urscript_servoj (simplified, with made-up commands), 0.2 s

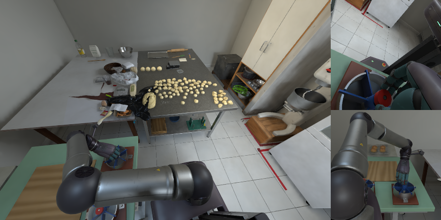R joints -80 70 -50 67 -149 -95 -34, 365 370 104, 0 0 -100, -39 -92 0, 23, tips 15 29 124, 21 67 125, 4 66 125, -13 62 122, -27 64 109. Torso joints 752. Base. Camera 17 135 810, 64 -19 -74, -29 -96 0
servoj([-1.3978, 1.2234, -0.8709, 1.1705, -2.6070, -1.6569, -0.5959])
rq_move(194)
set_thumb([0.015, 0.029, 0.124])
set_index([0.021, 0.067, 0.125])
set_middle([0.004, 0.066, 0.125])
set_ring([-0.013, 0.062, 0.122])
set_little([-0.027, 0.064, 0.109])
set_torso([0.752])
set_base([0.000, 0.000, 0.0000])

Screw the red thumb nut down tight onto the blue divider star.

servoj([-1.3048, 1.2310, -0.8643, 1.1366, -2.4288, -1.7512, -0.3031])
rq_move(235)
set_thumb([0.018, 0.058, 0.113])
set_index([0.020, 0.048, 0.119])
set_middle([0.004, 0.055, 0.121])
set_ring([-0.013, 0.060, 0.122])
set_little([-0.027, 0.062, 0.109])
